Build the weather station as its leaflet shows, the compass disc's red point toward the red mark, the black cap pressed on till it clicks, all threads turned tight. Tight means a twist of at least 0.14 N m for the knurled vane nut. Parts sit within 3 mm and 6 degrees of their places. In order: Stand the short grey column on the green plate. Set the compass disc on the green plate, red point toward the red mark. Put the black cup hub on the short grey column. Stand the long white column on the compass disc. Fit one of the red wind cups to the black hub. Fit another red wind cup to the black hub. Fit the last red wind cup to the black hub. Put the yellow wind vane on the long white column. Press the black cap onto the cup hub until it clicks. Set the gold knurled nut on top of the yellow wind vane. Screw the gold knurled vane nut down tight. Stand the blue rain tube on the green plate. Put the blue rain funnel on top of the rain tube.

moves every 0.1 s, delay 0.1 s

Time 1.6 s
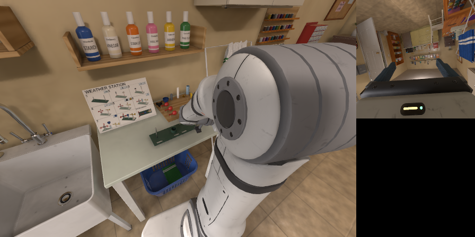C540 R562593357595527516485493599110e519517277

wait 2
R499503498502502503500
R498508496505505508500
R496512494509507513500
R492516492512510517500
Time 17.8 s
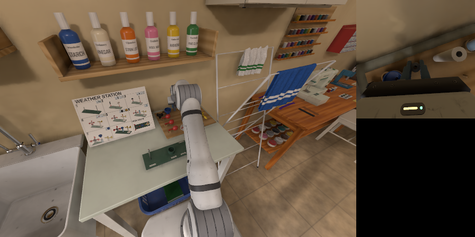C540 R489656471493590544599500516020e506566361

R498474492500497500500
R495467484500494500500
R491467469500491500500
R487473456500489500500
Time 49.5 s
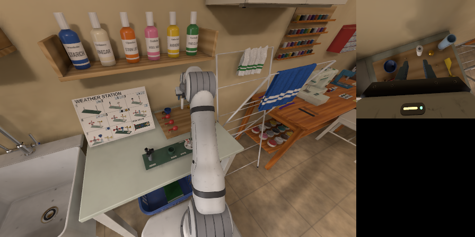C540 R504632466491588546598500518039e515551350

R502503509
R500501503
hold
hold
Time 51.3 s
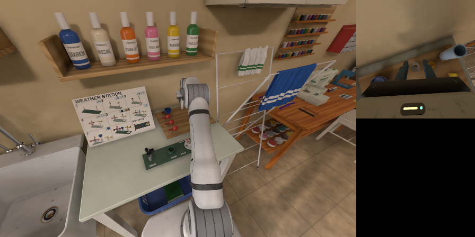C540 R505646478492587548599500516039e515565361

hold
R500500500
hold
hold
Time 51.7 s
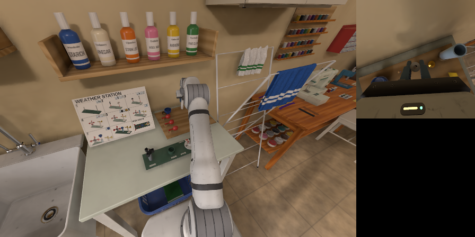C540 R504646478492588547599500515021e514566361

hold
hold
R500493500
R500485498
R501476490500501500500
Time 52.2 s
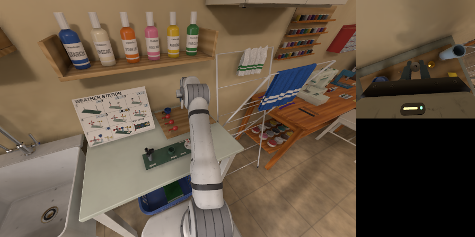C540 R504643478492588547599500515020e515564360

R503471478500503500500
R504469464500506500500
R505472453500509500500
R506474448500510499500
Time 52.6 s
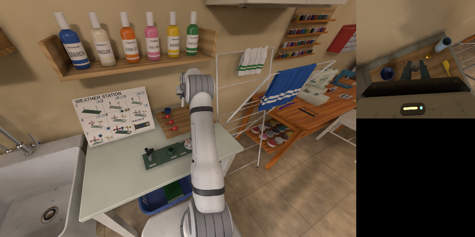C540 R506632467496588548600500509020e515553352

R506476447499511499500
R506478447499512500500
R506479447499512500500
R506479447499513500500
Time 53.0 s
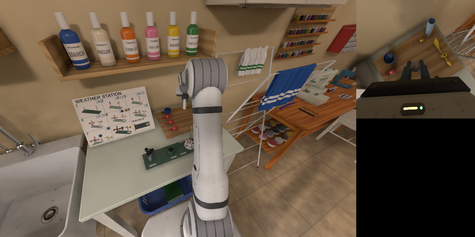C540 R509620441505587548599500490020e514531327

R507480447499513500500
R507481447499513500500
R506481447499513500500
R506481446499513500500
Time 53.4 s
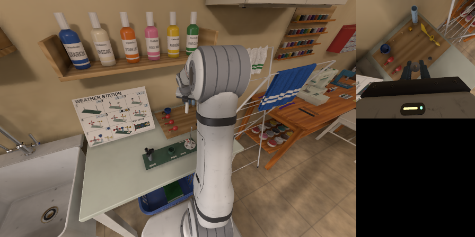C540 R511612418514588546596500471020e515522306

R507482445499513500500
R506483445500512500500
R506484446500510500500
R505487451499508500500
